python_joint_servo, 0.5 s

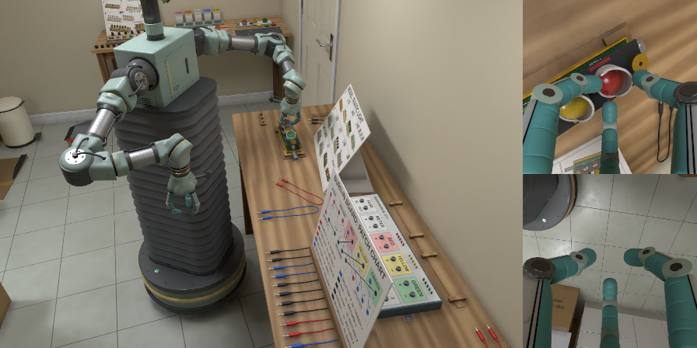R joints 15 74 -30 131 105 -111 157, 303 -384 107, -2 -2 -100, 29 -96 1, 35, tips 0 -25 147, 22 13 147, -22 13 147. L joints 75 46 -97 101 -145 124 140, 415 326 90, -26 33 -91, -52 74 42, 35, tips 0 36 147, 18 -8 145, -18 -11 147. Torso joints 433. Base. Camera 974 -1276 1016, -33 74 -58, 93 37 -4
right.servo_j([0.265, 1.300, -0.520, 2.295, 1.841, -1.938, 2.738])
right.gripper.move(0.035)
right.move_thumb(0.000, -0.025, 0.147)
right.move_index(0.022, 0.013, 0.147)
right.move_middle(-0.022, 0.013, 0.147)
left.servo_j([1.316, 0.803, -1.693, 1.768, -2.523, 2.159, 2.441])
left.gripper.move(0.035)
left.move_thumb(0.000, 0.036, 0.147)
left.move_index(0.018, -0.008, 0.145)
left.move_middle(-0.018, -0.011, 0.147)
torso.move(0.433)
base.move(0.000, 0.000, 0.000)

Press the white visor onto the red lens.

left.servo_j([1.304, 0.782, -1.704, 1.739, -2.538, 2.172, 2.470])
left.gripper.move(0.036)
left.move_thumb(0.000, 0.036, 0.148)
left.move_index(0.018, -0.010, 0.146)
